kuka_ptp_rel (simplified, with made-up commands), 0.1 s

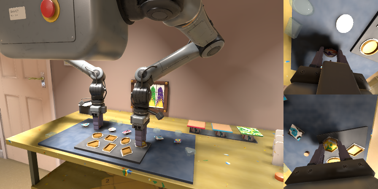R joints 79 24 -125 120 -58 -27 90, 272 -123 46, 0 0 -100, -100 0 0, 44. L joints 75 34 -115 105 -60 -20 80, 371 169 33, 0 0 -100, -98 -21 0, 46. Torso joints 664. Base. Camera -350 -341 387, 92 33 -20, 34 -94 2

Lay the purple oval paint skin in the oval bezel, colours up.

; hold
